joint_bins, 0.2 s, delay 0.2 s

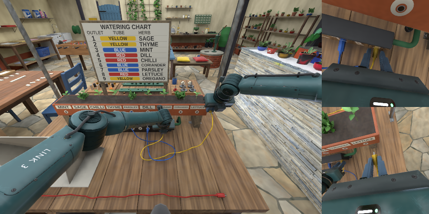R joints 108 42 -120 89 79 -53 54, 615 -244 212, 50 -1 -87, 0 -100 1, 13. L joints 79 -4 -112 46 -113 51 -113, 642 -15 45, 50 0 -87, 0 -100 0, 25. Torso joints 486. Base. Head 0 35. Camera 117 0 580, 82 0 -58, 0 -100 0

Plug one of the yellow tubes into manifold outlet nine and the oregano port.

128 128 128 128 128 128 128 1 139 137 128 154 125 137 142 59 128 128 128 128 128 128
